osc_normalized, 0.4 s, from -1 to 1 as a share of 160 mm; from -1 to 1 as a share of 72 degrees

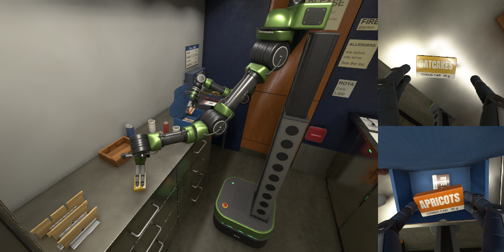R 564 -5 1006, 18 0 -98, 0 -100 0, 85, tips 0 -53 145, 12 48 147, -12 51 146. L 517 650 943, 10 7 -99, 62 -79 1, 117, tips 0 67 146, 12 -66 147, -12 -67 147. Base. Camera 36 1093 1580, 38 -77 -51, -89 -45 2

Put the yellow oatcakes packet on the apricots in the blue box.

[0.000, -0.002, 0.000, 0.000, 0.000, 0.000, -0.12, 0.000, 0.000, 0.000, 0.000, 0.000, 0.000, 0.000, 0.000, 0.000, -0.005, 0.015, -0.007, 0.000, -0.001, 0.007, -0.86, 0.000, 0.000, 0.000, 0.000, 0.000, 0.000, 0.000, 0.000, 0.000, 0.000, 0.000, 0.000]
